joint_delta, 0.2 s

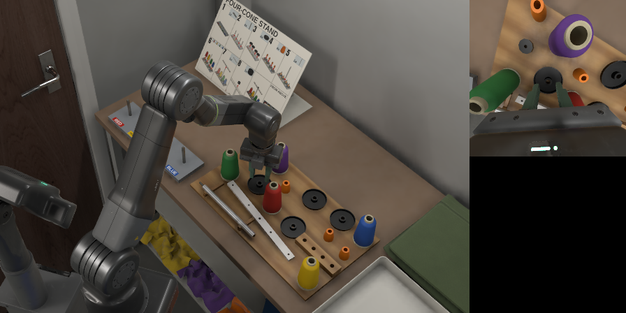R joints 22 44 83 0 53 -20, 520 -252 60, 0 0 -100, -4 -100 0, 33. Torso joints 418. Base. Camera -595 -490 1469, 63 18 -76, 28 -96 1

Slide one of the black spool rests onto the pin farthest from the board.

R499512502500486501500 B500500500
